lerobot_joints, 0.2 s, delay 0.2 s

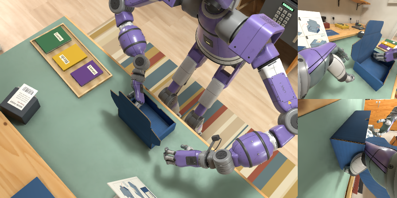R joints 50 50 -78 116 -30 -36 9, 435 -93 763, 81 -15 -56, 15 99 -4, 5, tips 14 37 123, 20 57 124, 5 58 123, -12 57 121. L joints 59 69 -53 96 126 -42 -23, 454 214 872, -25 -60 -76, -89 46 -8, 52, tips 15 -13 124, 21 -80 125, 4 -80 125, -13 -81 121. Torso joints 429. Base. Camera 961 435 2167, -40 -30 -87, -70 71 7
{"right_j1.pos": 49.9, "right_j2.pos": 50.4, "right_j3.pos": -77.7, "right_j4.pos": 116.3, "right_j5.pos": -29.8, "right_j6.pos": -36.0, "right_j7.pos": 9.3, "right_grip.pos": 5, "right_thumb_x.pos": 13.9, "right_thumb_y.pos": 37.3, "right_thumb_z.pos": 123.0, "right_index_x.pos": 20.4, "right_index_y.pos": 56.6, "right_index_z.pos": 124.1, "right_middle_x.pos": 4.7, "right_middle_y.pos": 57.7, "right_middle_z.pos": 123.4, "right_ring_x.pos": -12.3, "right_ring_y.pos": 57.4, "right_ring_z.pos": 121.4, "left_j1.pos": 58.9, "left_j2.pos": 68.7, "left_j3.pos": -53.2, "left_j4.pos": 96.2, "left_j5.pos": 125.6, "left_j6.pos": -42.1, "left_j7.pos": -23.1, "left_grip.pos": 54, "left_thumb_x.pos": 14.8, "left_thumb_y.pos": -13.4, "left_thumb_z.pos": 124.4, "left_index_x.pos": 21.3, "left_index_y.pos": -80.0, "left_index_z.pos": 125.3, "left_middle_x.pos": 3.8, "left_middle_y.pos": -79.9, "left_middle_z.pos": 125.0, "left_ring_x.pos": -12.9, "left_ring_y.pos": -81.2, "left_ring_z.pos": 121.1, "t1.pos": 429.2, "forward.pos": 0.0, "left.pos": 0.0, "turn_left.pos": 0.0}

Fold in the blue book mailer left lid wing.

{"right_j1.pos": 47.4, "right_j2.pos": 49.6, "right_j3.pos": -76.2, "right_j4.pos": 114.4, "right_j5.pos": -35.5, "right_j6.pos": -34.9, "right_j7.pos": 11.5, "right_grip.pos": 0, "right_thumb_x.pos": 18.0, "right_thumb_y.pos": 57.3, "right_thumb_z.pos": 115.1, "right_index_x.pos": 19.9, "right_index_y.pos": 47.4, "right_index_z.pos": 120.7, "right_middle_x.pos": 4.7, "right_middle_y.pos": 54.8, "right_middle_z.pos": 122.1, "right_ring_x.pos": -12.1, "right_ring_y.pos": 54.7, "right_ring_z.pos": 120.4, "left_j1.pos": 55.2, "left_j2.pos": 64.5, "left_j3.pos": -52.0, "left_j4.pos": 89.1, "left_j5.pos": 139.4, "left_j6.pos": -40.8, "left_j7.pos": -24.2, "left_grip.pos": 54, "left_thumb_x.pos": 14.4, "left_thumb_y.pos": -14.0, "left_thumb_z.pos": 124.4, "left_index_x.pos": 21.3, "left_index_y.pos": -79.8, "left_index_z.pos": 125.3, "left_middle_x.pos": 3.8, "left_middle_y.pos": -79.7, "left_middle_z.pos": 124.8, "left_ring_x.pos": -12.8, "left_ring_y.pos": -81.3, "left_ring_z.pos": 121.1, "t1.pos": 429.3, "forward.pos": 0.0, "left.pos": 0.0, "turn_left.pos": 0.0}
